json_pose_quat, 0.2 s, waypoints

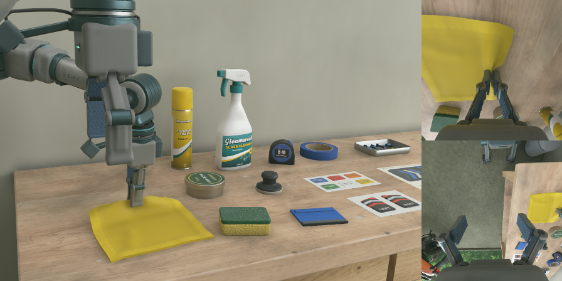R 441 -100 1139, 0 0 -100, 0 100 0, 96. L 564 261 923, -2 13 -99, -7 99 13, 5. Base. Camera 346 -580 1285, 40 88 -27, 91 -41 3
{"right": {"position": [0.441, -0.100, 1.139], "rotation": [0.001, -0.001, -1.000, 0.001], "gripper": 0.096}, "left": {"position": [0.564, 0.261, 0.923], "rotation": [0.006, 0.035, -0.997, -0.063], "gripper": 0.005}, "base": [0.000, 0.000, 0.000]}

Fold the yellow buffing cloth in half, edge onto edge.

{"right": {"position": [0.441, -0.101, 1.139]}, "left": {"position": [0.565, 0.236, 0.942], "rotation": [0.007, 0.030, -0.991, -0.132], "gripper": 0.006}}
